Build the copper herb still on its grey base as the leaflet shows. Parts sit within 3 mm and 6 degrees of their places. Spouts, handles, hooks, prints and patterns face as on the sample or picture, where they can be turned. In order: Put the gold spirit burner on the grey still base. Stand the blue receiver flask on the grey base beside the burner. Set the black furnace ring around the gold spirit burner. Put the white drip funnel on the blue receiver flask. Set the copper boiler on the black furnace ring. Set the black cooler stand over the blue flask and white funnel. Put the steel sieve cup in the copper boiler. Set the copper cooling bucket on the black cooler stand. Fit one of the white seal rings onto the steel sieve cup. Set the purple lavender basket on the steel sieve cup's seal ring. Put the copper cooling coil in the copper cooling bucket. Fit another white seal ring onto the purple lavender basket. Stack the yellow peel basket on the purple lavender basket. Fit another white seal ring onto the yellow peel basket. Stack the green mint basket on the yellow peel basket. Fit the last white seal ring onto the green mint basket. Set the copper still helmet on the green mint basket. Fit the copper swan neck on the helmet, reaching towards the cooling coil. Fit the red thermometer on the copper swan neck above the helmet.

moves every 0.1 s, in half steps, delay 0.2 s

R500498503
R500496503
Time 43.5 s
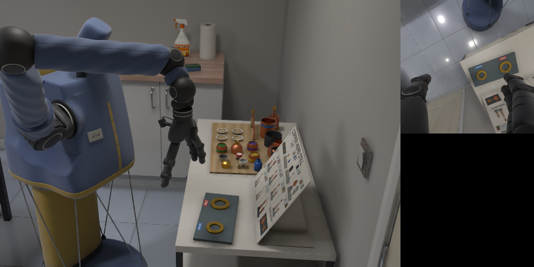C526 R486679558500600500556500583152t500408677i515590678m485590678e380577532

R499490504e500494497
R499480504e500486497
R499472504e501478496
R499466502e501470496
R499458502e501462496
R500450503e500458497
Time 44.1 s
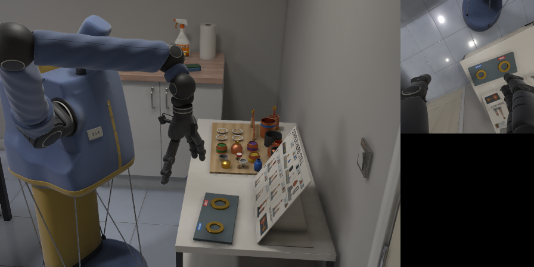C526 R486675558500600500556500583152t500408677i515590678m485590678e380571532

R499444504e500458500
R499446504e500460500
R500452503e501462498
R500456503e503462497
R500456503e501462496
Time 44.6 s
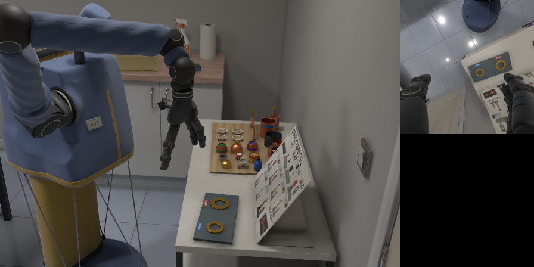C526 R486662558500600500556500583152t500408677i515590678m485590678e379560532

R499458504e501462496
R499456504e501462496
R499458504e501462496
R500456503e501460496
R500454503e503460497
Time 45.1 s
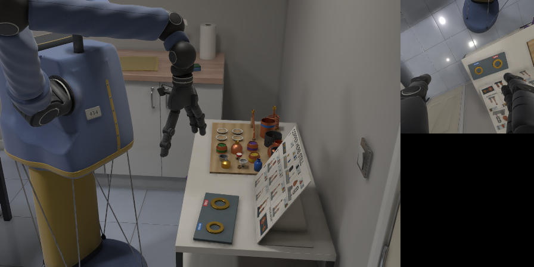C526 R486652558500600500556500583152t500408677i515590678m485590678e379551532

R499454504e500460497
R499458504e501462496
R499454504e501460496
R500452503e501460496
R500454503e501460496
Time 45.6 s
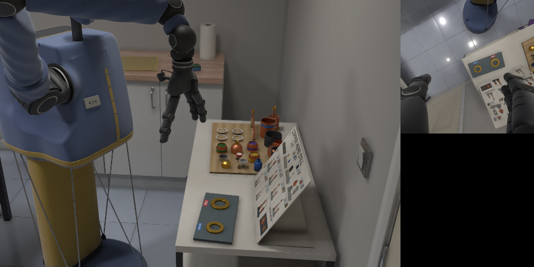C526 R486640558500600500556500583152t500408677i515590678m485590678e379537532

R499456504e501460496
R499454504e500460497
R499454504e500462497
R500454503e500462497
R500456503e501462496
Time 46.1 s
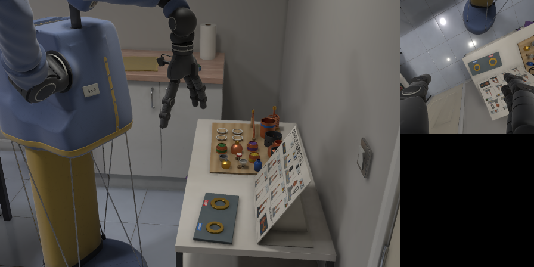C526 R486628558500600500556499583152t500408677i515590678m485590678e379525532

R499458504e501462496
R499458504e501462496
R499454504e500460497
R499454504e500460497
R499454504e501462496
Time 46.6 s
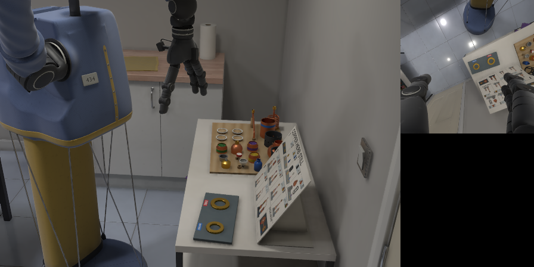C526 R486617558500600500556500583152t500408677i515590678m485590678e379514532

R500458503e502462494
R500462503e502462494
R499470504e504468493
R499478504e502480494
R499486504e501492496
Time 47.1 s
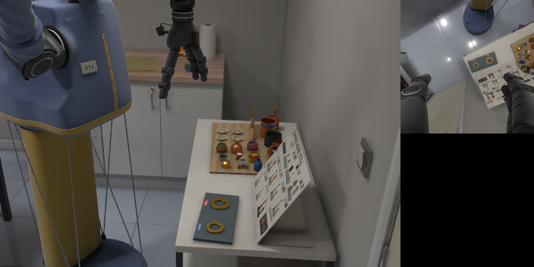C526 R486606558500600500556500583152t500408677i515590678m485590678e380503532

hold
hold
hold
B499502501
B497508504
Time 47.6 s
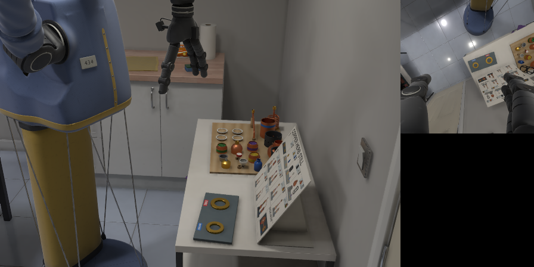C526 R486604558500600500556500583152t500408677i515590678m485590678e380502532

B495518508
R502496510 B492528512
B488538516
B485546520
B483553523
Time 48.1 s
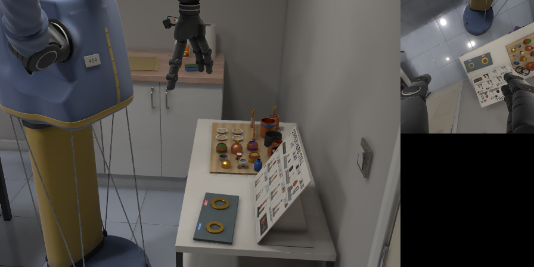C526 R494604573500600501553499584152t500408677i515590678m485590678e389501544

B481558525
B479562527
B478564529
B479565529
B479564528
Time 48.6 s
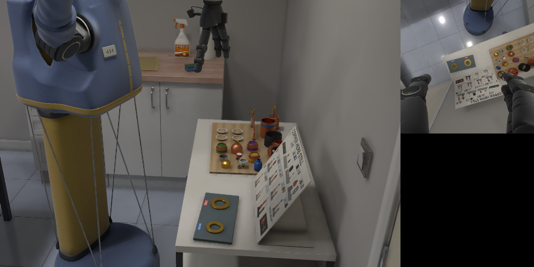C526 R512604617500600501545500589152t500408677i515590678m485590678e410502577

B480562527
B481557525
B484551522
B486544519
B489535515
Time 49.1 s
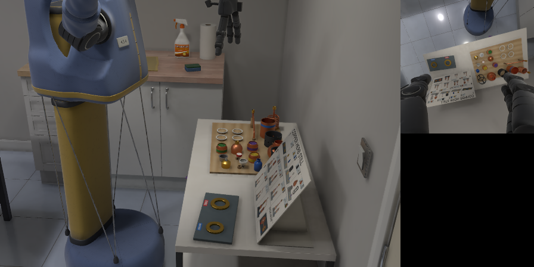C526 R526604663500600500536500593152t500408677i515590678m485590678e428502613

B492525511
B495515507
hold
hold
hold
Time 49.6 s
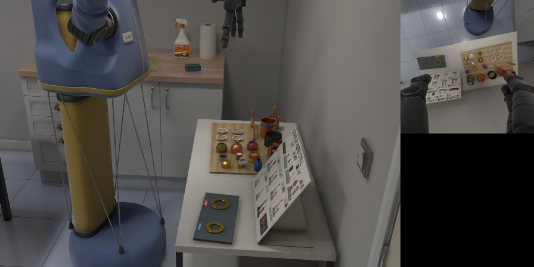C526 R531604680500600500533500594152t500408677i515590678m485590678e434502627

hold
hold
hold
hold
hold
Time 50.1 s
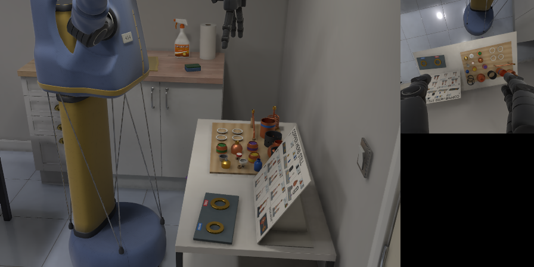C526 R531604680500600500533500594152t500408677i515590678m485590678e434502627

hold
hold
R499502504t500501500i500499500m500499500
R499510504t500510500i500490500m500490500
R497524503500498500500t500512500i500488500m500488500
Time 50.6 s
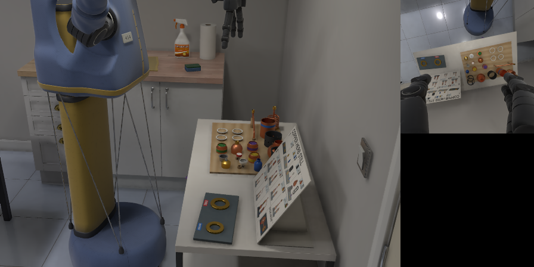C526 R530604680500600501533499594152t500408677i515590678m485590678e434502627

R499538502500496500500t500511499i500489499m500489499
R500554500500492500500t500508499i500490499m500490499
R500564500500488500500t500507500i500489500m500489500e520528480
R497572500500482500500t500506500i500488500m500488500e519528482
R497572500498478499500t500506500i500488500m500488500e521530482
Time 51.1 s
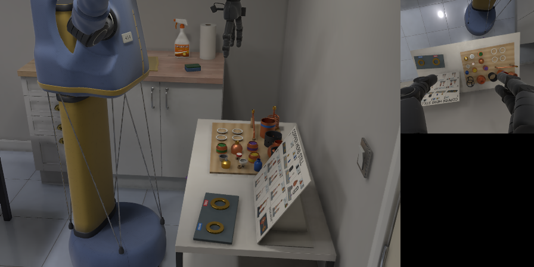C526 R531617679500600501528500596124t500425677i515572678m485572678e439507624

R497568503501474498500t500507500i500488500m500488500e521532482
R499562502501472498500t500508500i500488500m500488500
R497560500500472500500t500508500i500488500m500488500e523540477
R499558502498474499500t500509500i500488500m500488500e530558465
R499560502500474500500t500509500i500488500m500488500
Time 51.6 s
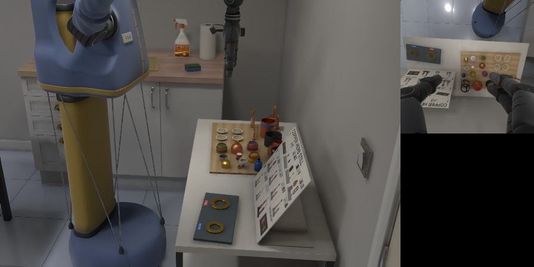C526 R531634679500600500507500600098t500434677i515555678m485555678e443513621

R500560500500474500500t500510500i500488500m500488500
R499558502501472498500t500510500i500488500m500488500
R499558502500472497500t500510500i500495500m500495500
R497558500498474499500t500512500i500495500m500495500e524556473
R497560500500474500500t500512500e525564471
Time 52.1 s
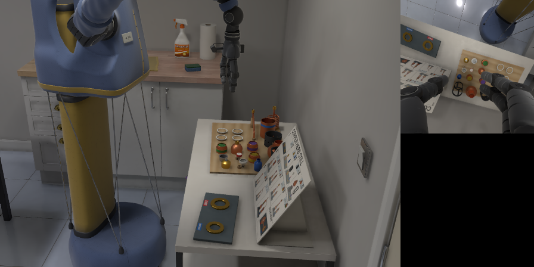C526 R531652678500600500479500598064t500450677i515537678m485537678e452525615

R500560500500472500500t500501500i500499500m500499500
R500560500500472500500t500506499i500493499m500493499
R499558502501474498500t500504500i500499500m500499500
R497558503501474498500t500507499i500496499m500496499e520552483
R499558502498472499500t500514497i500492498m500492498e521566476
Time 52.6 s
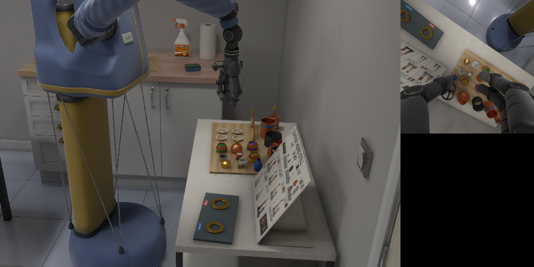C526 R531669677499600501455499590048t500461676i515532678m485532678e458538611

R500560500498472499500t500501500i500502500m500502500e521560482
R498560499500474500500e518544489
R499560502501474498500e518536495
R499560502500474497500i500503501m500503501
R499558502498472499500
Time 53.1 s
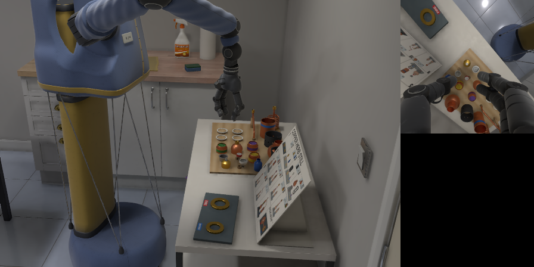C526 R531686676499600500434499575046t500465676i515533678m485533678e464550608

R497558500500472500500
R500560500501474498500e511570481
R500562500501474498500e510574480
R498566499500474500500
R499570502498476499500
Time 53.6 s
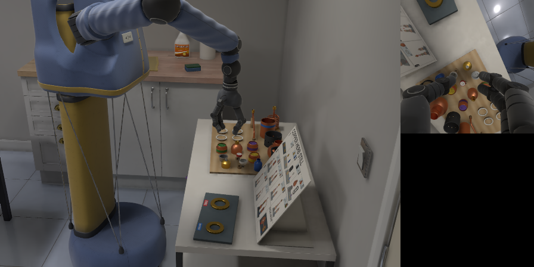C526 R531703676499600501418499557048t500464676i515535678m485535678e469564606

R500572503500480497500
R499566502500486497500e509564489
R499556502500492500500e503570484
R497542503500496500500e502556489
R499530502
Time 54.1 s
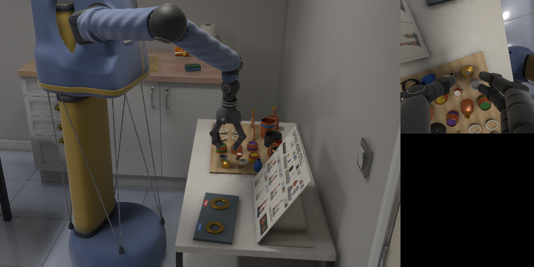C526 R531721675499600500409499542048t500464676i515535678m485535678e473578605

R497514503
R497506503
hold
hold
hold
